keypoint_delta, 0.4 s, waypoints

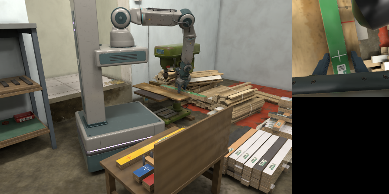R 275 500 1598, -3 92 40, 79 -22 57, 51. Base. Camera 831, 0 33 94, 100 1 0

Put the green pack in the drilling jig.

R499468492504500499497503494 B500500500
